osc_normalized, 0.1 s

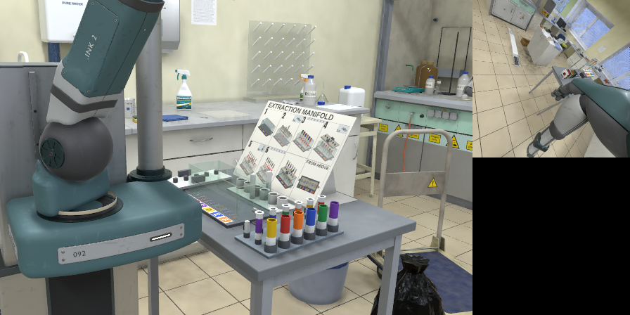R 569 359 427, 0 0 -100, 83 56 0, 96, tips 15 -12 123, 21 106 124, 4 106 125. Base. Camera 803 -162 464, -82 52 -25, 53 85 3

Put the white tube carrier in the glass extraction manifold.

[-0.003, 0.002, -0.001, 0.000, 0.000, 0.000, -1.00, 0.000, 0.000, 0.000, 0.000, 0.000, 0.000, 0.000, 0.000, 0.000, 0.177, 0.004, 0.084]
